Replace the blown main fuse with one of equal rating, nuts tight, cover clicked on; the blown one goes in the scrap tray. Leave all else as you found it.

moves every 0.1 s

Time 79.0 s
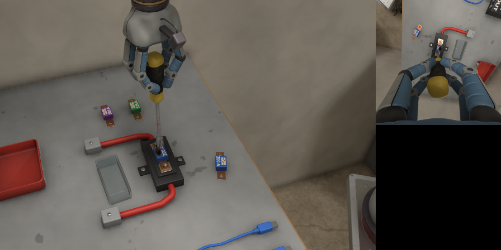C544 R487617403500600500414500449007t519489647i518511647m482512647r482487647e578543382

R502500494500552500500
R502500494500552500500
R502500495499551500500
R502499495499551500500
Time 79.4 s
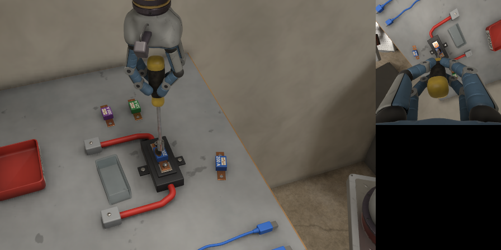C544 R488617401500600500402500521007t519489647i518511647m482512647r482487647e579542381

R502499495500552500500
R501499494500552500500
R501500494500551500500
R502500494500551500500
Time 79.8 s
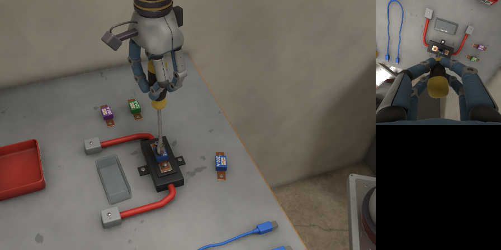C544 R488617399500600500436500576007t519489647i518511647m482512647r482487647e580542380

R502500494500552500500
R502500495500552500500
R502500495500551500500
R502499495500551500500
